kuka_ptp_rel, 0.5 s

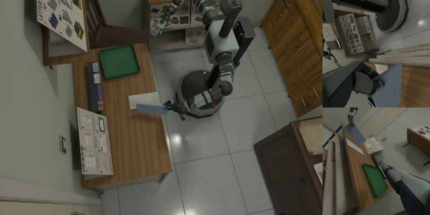R joints 103 82 88 129 41 2 -79, 468 -219 960, 28 21 -94, 73 58 35, 25, tips 47 87 62, 22 121 81, 3 129 86, -15 121 82. L joints 147 52 6 81 10 -56 -174, 544 405 949, 70 -6 -71, 42 84 34, 2, tips 14 -32 104, 16 -48 106, 4 -46 105, -10 -42 102. Torso joints 651. Base. Camera 818 1017 2589, -14 -35 -93, -98 20 7

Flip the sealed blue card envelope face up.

R: PTP_REL {A1 -0.03, A2 -0.04, A3 -0.02, A4 -0.10, A5 -0.03, A6 -0.04, A7 -0.05}
R: GRIP(24.5)
L: PTP_REL {A1 -7.60, A2 -25.43, A3 -36.64, A4 6.23, A5 -36.10, A6 27.30, A7 0.16}
L: GRIP(0.0)
